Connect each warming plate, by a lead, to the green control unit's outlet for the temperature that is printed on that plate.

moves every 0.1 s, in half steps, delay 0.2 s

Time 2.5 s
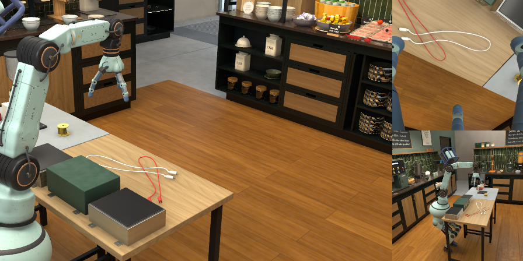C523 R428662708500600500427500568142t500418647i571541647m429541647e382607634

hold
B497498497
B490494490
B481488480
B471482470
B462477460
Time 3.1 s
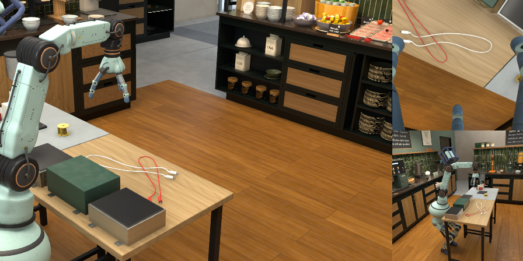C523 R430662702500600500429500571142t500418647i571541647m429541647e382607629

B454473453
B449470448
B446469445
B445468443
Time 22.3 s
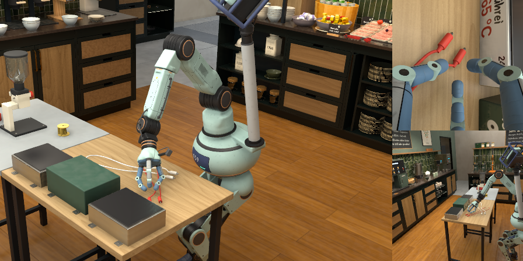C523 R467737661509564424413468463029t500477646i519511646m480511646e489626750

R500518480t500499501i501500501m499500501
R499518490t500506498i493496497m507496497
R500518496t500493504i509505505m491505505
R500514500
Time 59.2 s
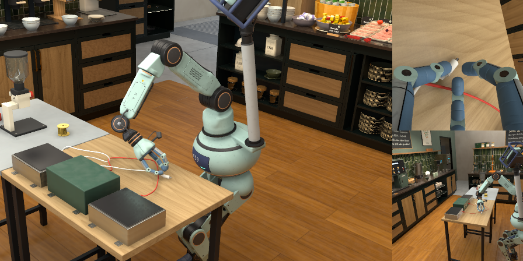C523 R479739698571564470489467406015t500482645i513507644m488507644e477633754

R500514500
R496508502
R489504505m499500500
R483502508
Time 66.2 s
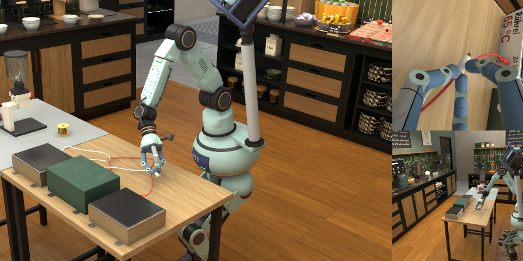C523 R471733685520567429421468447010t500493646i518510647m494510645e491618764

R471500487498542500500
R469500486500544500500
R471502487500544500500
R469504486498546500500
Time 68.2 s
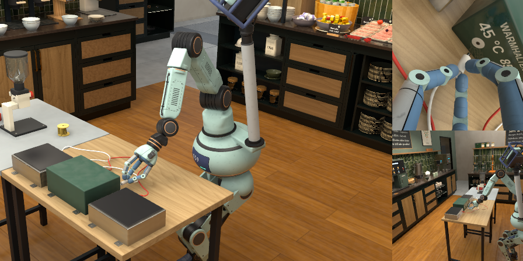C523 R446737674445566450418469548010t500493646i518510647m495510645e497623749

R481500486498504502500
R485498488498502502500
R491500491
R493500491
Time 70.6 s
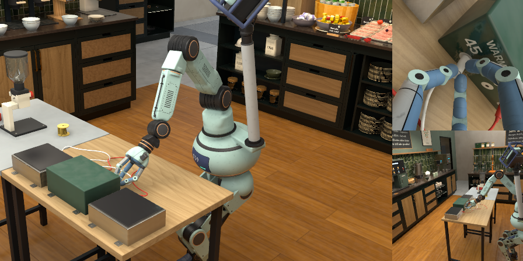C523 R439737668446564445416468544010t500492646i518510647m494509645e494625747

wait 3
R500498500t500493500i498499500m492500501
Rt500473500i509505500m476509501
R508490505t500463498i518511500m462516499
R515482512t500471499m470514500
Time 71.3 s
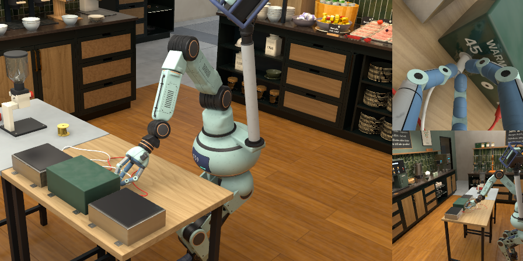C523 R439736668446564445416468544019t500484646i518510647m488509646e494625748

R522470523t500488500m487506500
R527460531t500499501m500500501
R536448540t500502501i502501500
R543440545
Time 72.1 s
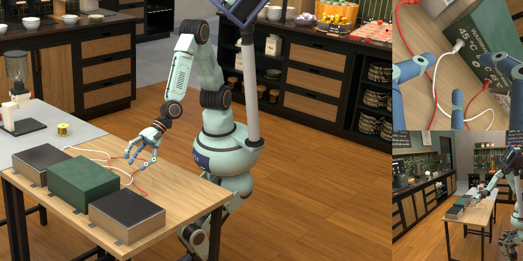C523 R452718681446564445416468544067t500458646i536521647m464520647e506611766

R507488509
hold
R500500500
hold
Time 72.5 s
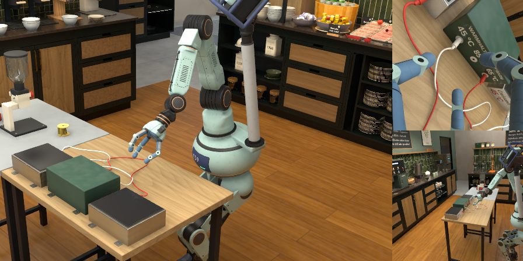C523 R454715684446564445416468544067t500458646i536521647m464520647e508609770

hold
hold
hold
hold
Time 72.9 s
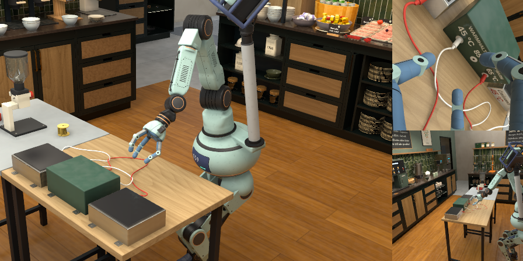C523 R454715684446564445416468544067t500458646i536521647m464520647e508609770

hold
hold
hold
hold
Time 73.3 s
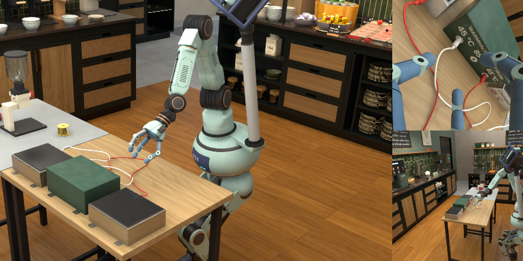C523 R454715684446564445416468544067t500458646i536521647m464520647e508609770

done
